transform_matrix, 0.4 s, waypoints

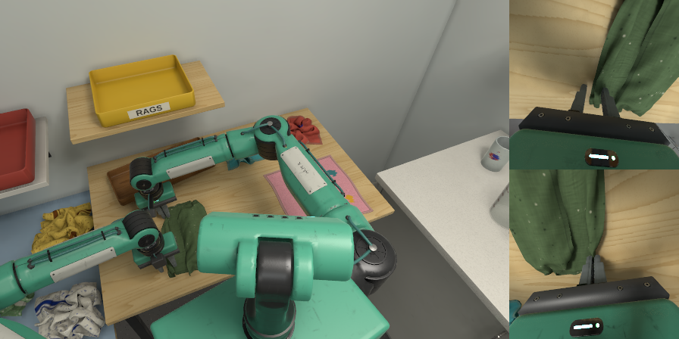R 598 29 15, -1 -10 -99, 16 98 -10, 3. L 427 91 17, -3 -12 -99, -15 -98 12, 28. Base. Camera -78 112 921, 57 -36 -74, -53 -85 1
right matrix: -0.987 0.161 -0.012 0.598 0.161 0.982 -0.100 0.029 -0.005 -0.100 -0.995 0.015; gripper: 0.003
left matrix: 0.988 -0.150 -0.027 0.427 -0.152 -0.981 -0.117 0.091 -0.009 0.120 -0.993 0.017; gripper: 0.028
base: 0.000 0.000 0.000

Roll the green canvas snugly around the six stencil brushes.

right matrix: -0.987 0.161 -0.010 0.599 0.161 0.982 -0.100 0.029 -0.006 -0.100 -0.995 0.014; gripper: 0.005
left matrix: 0.988 -0.150 -0.027 0.427 -0.152 -0.981 -0.117 0.090 -0.009 0.119 -0.993 0.013
